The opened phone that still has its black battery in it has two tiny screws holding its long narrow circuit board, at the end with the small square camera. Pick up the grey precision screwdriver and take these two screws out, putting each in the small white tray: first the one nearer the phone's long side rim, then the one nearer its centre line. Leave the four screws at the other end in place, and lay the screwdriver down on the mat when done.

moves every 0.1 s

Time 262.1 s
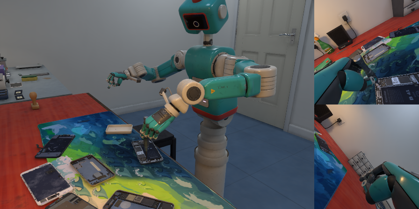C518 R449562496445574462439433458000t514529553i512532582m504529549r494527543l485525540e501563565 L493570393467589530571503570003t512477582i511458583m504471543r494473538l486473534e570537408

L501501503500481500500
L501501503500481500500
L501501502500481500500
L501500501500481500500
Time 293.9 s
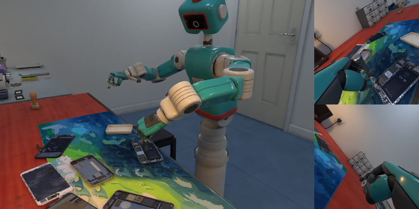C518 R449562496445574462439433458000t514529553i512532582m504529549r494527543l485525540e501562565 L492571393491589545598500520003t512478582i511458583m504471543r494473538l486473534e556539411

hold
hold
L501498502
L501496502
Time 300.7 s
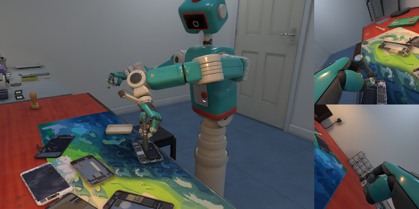C518 R448563497445574462439433458000t514529553i512532582m504529549r494527543l485525540e501562565 L492570394474588461419502559004t509478582i511458583m504471542r494473538l486473534e537531421

hold
hold
hold
Lt502490497i501511496
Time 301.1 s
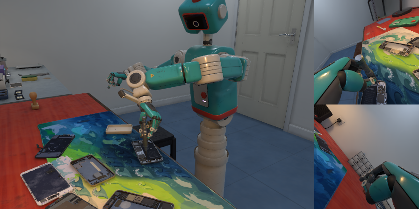C518 R448562497445574462439433458000t514529553i512532582m504529549r494527543l485525540e501562565 L492570394474588460419502558004t509478582i511458583m504471542r494473538l486473534e537531421

hold
L502499500
L502497500e497496502
L502496499500509500500
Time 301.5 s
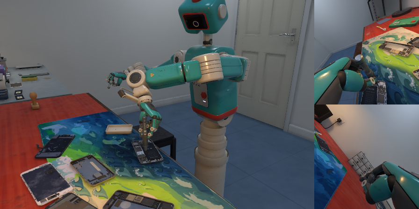C518 R448563496445574462439433458000t514529553i512532582m504529549r494527543l485525540e501562565 L491570394474588461420502560004t510479583i510459583m504471542r494473538l486473534e537531421

L503496499500523500500
L505498499501532500500
L505499499501535500500
L503499499500536500500
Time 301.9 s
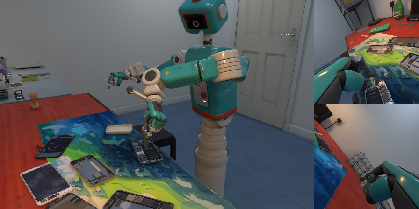C518 R449562496445574462439433458000t514529553i512532582m504529549r494527543l485525540e501562565 L492569394459588477454502589004t510479583i510459583m504471542r494473538l486473534e548528415

L503499499500536500500e531498488
L503499498501535500500
L502499498501535500500
L502499498500535500500
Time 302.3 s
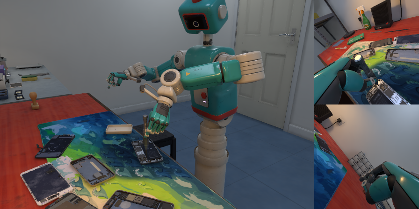C518 R449562496445574462439433458000t514529553i512532582m504529549r494527543l485525540e501562565 L492569393453588501504501600004t510479583i510459583m504471542r494473538l486473534e561528410

L502500499500535500500t500489497
L502500499501535500500
L501500498501536499500e508502499
L500499498500536499500
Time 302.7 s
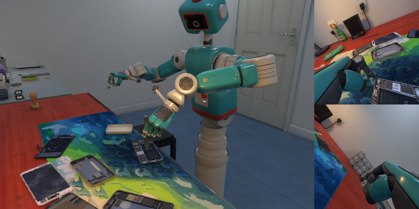C518 R449562496445574462439433458000t514529553i512532582m504529549r494527543l485525540e501562565 L493570393461589525553500585004t510479583i510459583m504471542r494473538l486473534e569530409

L500499498500535500500
L500499498500535500500
L499499499500536500500
L499500501500536500500
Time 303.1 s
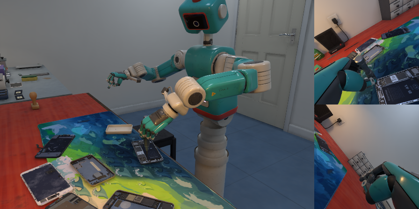C518 R449562496445574462439433458000t514529553i512532582m504529549r494527543l485525540e501562565 L493569392478589541587499549004t510479583i510459583m504471542r494473538l486473534e566534409

L499500502500536500500
L500500502500528501500
hold
L502499502
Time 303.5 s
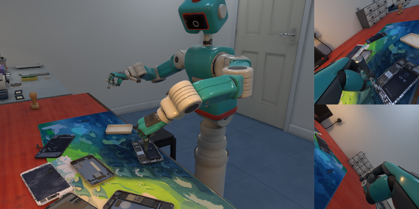C518 R448562496445574462439433458000t514529553i512532582m504529549r494527543l485525540e501562565 L492570392491588546598500519004t509479583i510459583m504471542r494473538l486473534e556538411

hold
hold
hold
L501500503500500500500
L501500504501501500500
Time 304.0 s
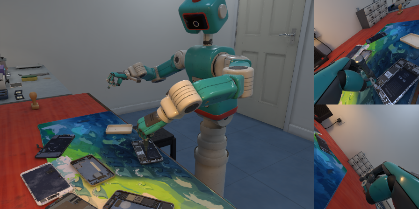C518 R449562496445574462439433458000t514529553i512532582m504529549r494527543l485525540e501562565 L492570393491588546598500520004t509479583i510459583m504471542r494473538l486473534e556538411

L501499503
hold
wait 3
L502500502
hold
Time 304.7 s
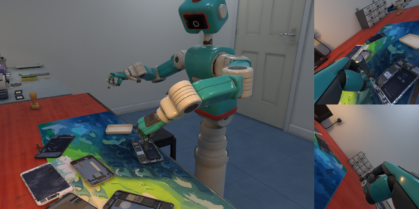C518 R449562496445574462439433458000t514529553i512532582m504529549r494527543l485525540e501562565 L492570393491588547598500519004t509479583i510459583m504471542r494473538l486473534e556538411

L502501502
L501502502
L501502501
hold
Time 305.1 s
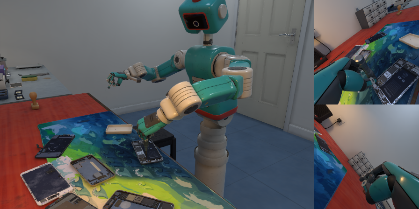C518 R449562496445574462439433458000t514529553i512532582m504529549r494527543l485525540e501562565 L492570393491588547598500519004t510479583i510459583m504471542r494473538l486473534e555538411

hold
hold
hold
L502501502500492500500
L502501502500484500500
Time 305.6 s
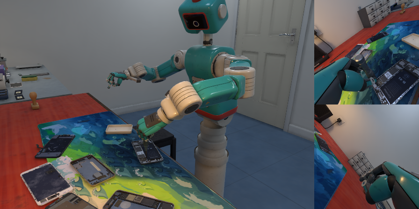C518 R448562496445574462439433458000t514529553i512532582m504529549r494527543l485525540e501562565 L492570393488588546597500526004t510479583i510459583m504471542r494473538l486473534e557538410

L503501502500481500500
L502501501500481500500e515493497
L502501501500481500500
L502501502500481500500
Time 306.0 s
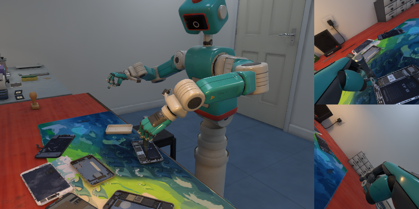C518 R449563496445574462439433458000t514529553i512532582m504529549r494527543l485525540e500563565 L492570393476588541586500551004t510479583i510459583m504471542r494473538l486473534e565535409

L502500502500481500500
L501500502500481500500
L501501502501481500500
L502501502501481500500
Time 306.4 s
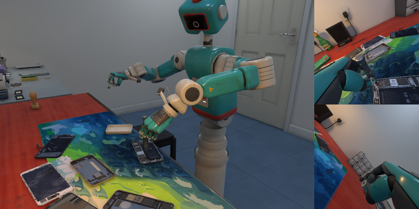C518 R449562496445574462439433458000t514529553i512532582m504529549r494527543l485525540e500563565 L492570393466588534569499573004t510479583i510459583m504471542r494473538l486473534e568532409

L502500502500481500500
L502500502500481500500
L501501501500481501500
L501501501500481501500
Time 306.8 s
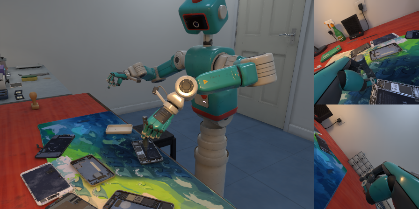C518 R449562496445574462439433458000t514529553i512532582m504529549r494527543l485525540e500563565 L492571393457587523547499588004t510479583i510459583m504471542r494473538l486473534e569530409

L501500501500481500500
L501500502500481500500
L501501502500481500500
L501500502500481501500
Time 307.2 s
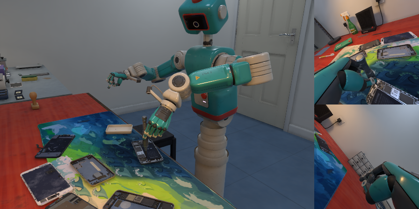C518 R449562496445574462439433458000t514529553i512532582m504529549r494527543l485525540e500563565 L492571394453587511521499598004t510479583i510459583m504471542r494473538l486473534e566529409

L501500501500481500500t500488496i502509497
L501500501500481500500
L501500502500481500500e483496504
L501500502500481500500
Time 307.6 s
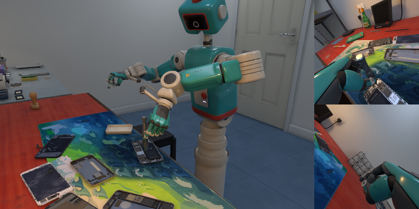C518 R449562496445574462439433458000t514529553i512532582m504529549r494527543l485525540e500562565 L492570394451587498494499600004t510478583i511458583m504471543r494473538l486473534e561528410

L501500502500481500500
L501500501500481500500
L501500501500482500500
L501500501500482500500
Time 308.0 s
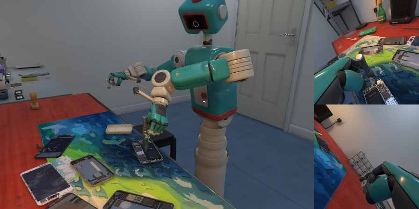C518 R449562496445574462439433458000t514529553i512532582m504529549r494527543l485525540e501562565 L492570394454587485467499594004t509478583i511458583m504471543r494473538l486473534e555527412

L500500502500481500500
L500501502500481500500
L500501501500482500500e479500510
L501500501500482500500
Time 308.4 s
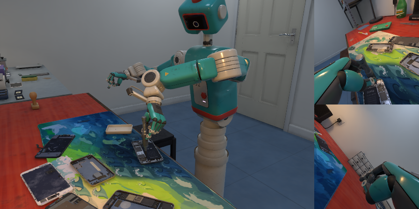C518 R449562497445574462439433458000t514529553i512532582m504529549r494527543l485525540e501562565 L492571394460587473443499582003t509478582i511458583m504471543r494473538l486473534e547528415

L501500501500481500500
L501500501500481500500
L501500500500481500500t502489497i500511497
L501500500500483500500
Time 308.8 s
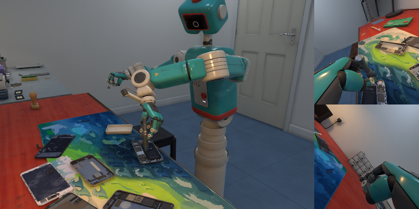C518 R448562496445574462439433458000t514529553i512532582m504529549r494527543l485525540e501562565 L492571394469588463422499563004t510478583i510458583m504471542r494473538l486473534e540529419

L501501500500489500500
hold
hold
hold
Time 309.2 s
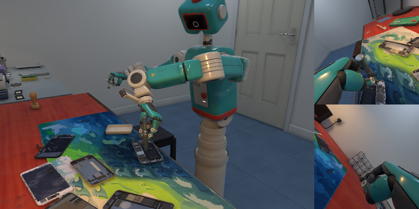C518 R449562497445574462439433458000t514529553i512532582m504529549r494527543l485525540e501562565 L492571394471587461418499558004t510478583i510458583m504471542r494473538l486473534e538530421

hold
L501498500
L501496500500503501500
L502496499500515501500
L504497499500528500500
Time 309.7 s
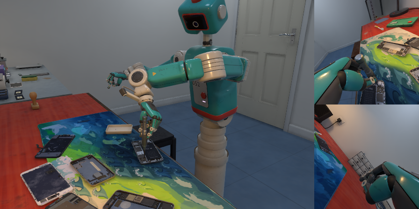C518 R448563496445574462439433458000t514529553i512532582m504529549r494527543l485525540e501562565 L491570394468587464423499564004t510478583i510458583m504471542r494473538l486473534e540529419

L504498499500534500500e528493484
L503499499500535500500e528495486
L503499498499536500500
L503499498499536500500
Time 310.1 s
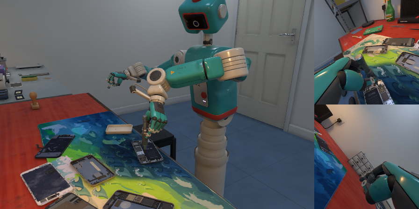C518 R449562496445574462439433458000t514529553i512532582m504529549r494527543l485525540e501562565 L492569393454587483464499593004t510478583i510458583m504471542r494473538l486473534e553527413

L502499498500535500500
L501499498500535500500e524502494
L501499498500535500500
L501500499500536500500
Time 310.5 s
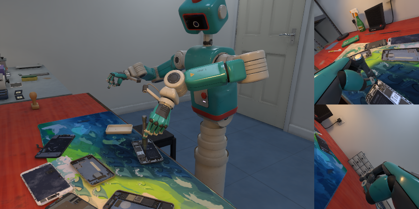C518 R449563496445574462439433458000t514529553i512532582m504529549r494527543l485525540e501563565 L492569393452587508515499599004t510478583i510458583m504471542r494473538l486473534e565528410

L502500499500536500500
L501500499500535500500
L501499499499535500500
L500499499499535500500
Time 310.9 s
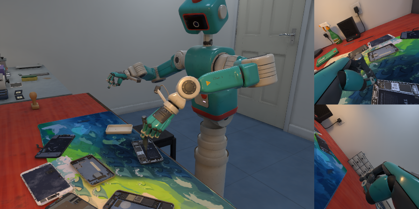C518 R449562496445574462439433458000t514529553i512532582m504529549r494527543l485525540e501562565 L492570393462587531562499579004t510478583i510458583m504471542r494473538l486473534e569530409

L500499499499536501500t500489496i502512496
L499500500500536501500
L499500501500537500500
L500500502500535501500
